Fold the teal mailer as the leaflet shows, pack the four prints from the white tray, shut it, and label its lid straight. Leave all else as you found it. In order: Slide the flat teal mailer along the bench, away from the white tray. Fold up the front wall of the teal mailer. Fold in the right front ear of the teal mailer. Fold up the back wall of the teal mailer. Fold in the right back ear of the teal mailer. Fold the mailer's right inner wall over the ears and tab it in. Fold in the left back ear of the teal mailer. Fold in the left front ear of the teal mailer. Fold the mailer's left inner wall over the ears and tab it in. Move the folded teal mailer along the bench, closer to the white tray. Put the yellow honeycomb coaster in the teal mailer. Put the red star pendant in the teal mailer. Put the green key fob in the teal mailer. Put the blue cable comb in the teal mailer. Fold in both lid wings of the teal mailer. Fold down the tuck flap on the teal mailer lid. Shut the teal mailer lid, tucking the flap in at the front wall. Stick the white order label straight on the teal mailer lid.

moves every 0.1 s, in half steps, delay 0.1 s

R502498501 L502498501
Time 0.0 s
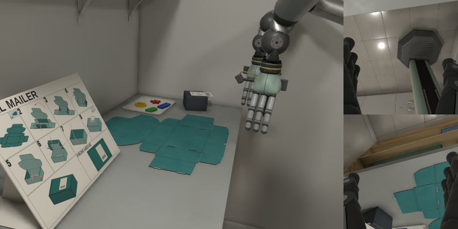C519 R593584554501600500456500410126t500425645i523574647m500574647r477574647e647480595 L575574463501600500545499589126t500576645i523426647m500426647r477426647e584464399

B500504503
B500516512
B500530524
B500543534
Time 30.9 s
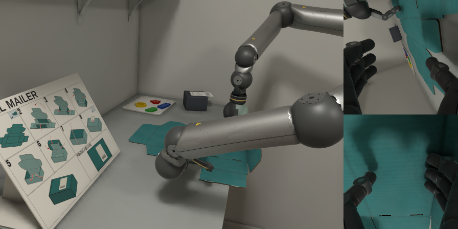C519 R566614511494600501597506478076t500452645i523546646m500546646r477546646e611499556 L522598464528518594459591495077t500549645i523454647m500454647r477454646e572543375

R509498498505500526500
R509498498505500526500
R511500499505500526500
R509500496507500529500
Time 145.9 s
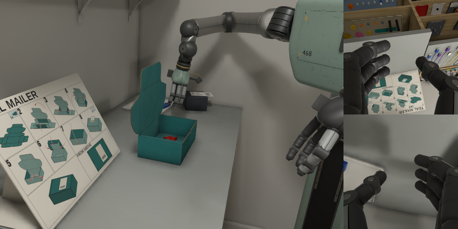C519 R505595571483598506502507400043t500469645i523529646m500530647r477530646e569509615 L572568383455589499465481408039t500533645i523476647m500476647r477476646e665496343

R461496616492546492500
R482488621492542490500
R492484616493538488500
R497486588494528490500
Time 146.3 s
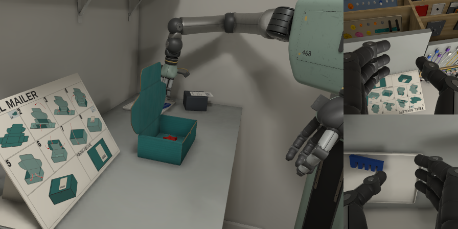C519 R499594597493600504470501405043t500469645i523529646m500530647r477530646e572509616 L572568383455589499465481408039t500533645i523476647m500476647r477476646e665496343

R498490555495518495500
R498492539497514495500
R499492535499512496500
R500492537499512496500e490486497
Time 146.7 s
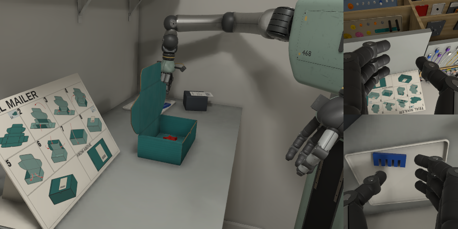C519 R498593608498600501459500409043t500469645i523529646m500530647r477530646e570509615 L572568383455589499465481408039t500533645i523476647m500476647r477476646e665496343

R500492539499512498500e489482495 Le498496501
R501494529499508498500e490488497
R503498511e495498497
R502496501e498500499
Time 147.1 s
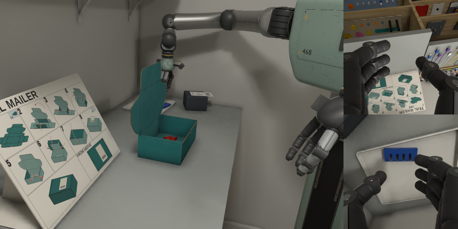C519 R498592614500600500453500412043t500469645i523529646m500530647r477530646e569506615 L572568383455589499465481408039t500533645i523476647m500476647r477476646e665496343

Re498500499
hold
Ri500501500
R502506501500502500500t500496500i500505500m500504499r500504500
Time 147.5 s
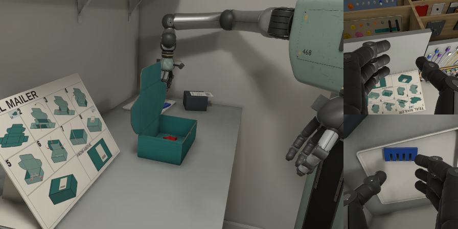C519 R498592614500600500453500411043t500469645i523529646m500530647r477530646e569506615 L572568383455589499465481408039t500533645i523476647m500476647r477476646e665496343

R502516499500504500500t500493500i500508500m500507499r500507500
R502522499500504500500t500490500i500511500m500510500r500510500
R501524498500504500500t500488500i500512500m500512500r500512500
R502524499500504500500t500487500i500512500m500512500r500512500
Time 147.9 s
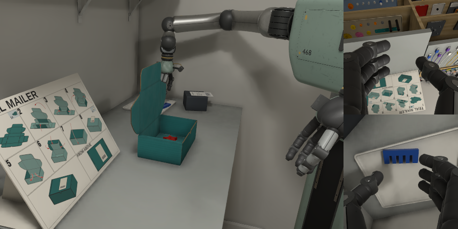C519 R498597614500600500451500413061t500461645i523539646m500539647r477539646e568507614 L572568383455589499465481408039t500533645i523476647m500476647r477476646e665496343

R502524499500504500500t500487500i500512500m500512500r500512500
R502524499499504502500t500487500i500512500m500512500r500512500
R502524499501504502500t500489500i500510500m500510500r500510500
R502522499
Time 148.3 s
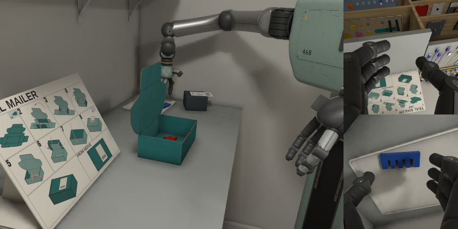C519 R498603614500600500448500415088t500447645i523553647m500553647r477553647e567507614 L572568383455589499465481408039t500533645i523476647m500476647r477476646e665496343

R502522499500502500500
R502520501
R502518501
R501516498
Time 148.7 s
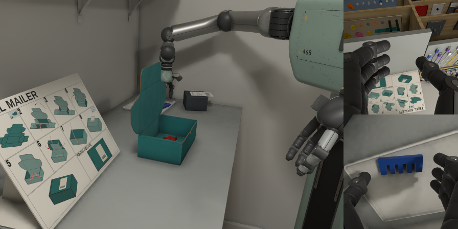C519 R497608614500600500447500415095t500443645i523555646m500556647r477555647e566508613 L572568383455589499465481408039t500533645i523476647m500476647r477476646e665496343

R502516499
R504516499
R502514499
R502510501
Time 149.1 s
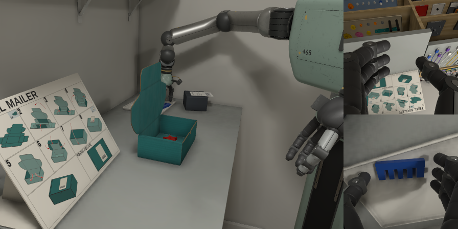C519 R498612613500600500447500415095t500443645i523555646m500556647r477555647e564508612 L572568383455589499465481408039t500533645i523476647m500476647r477476646e665496343

R502508501
R502508499
R502506499
R502504499
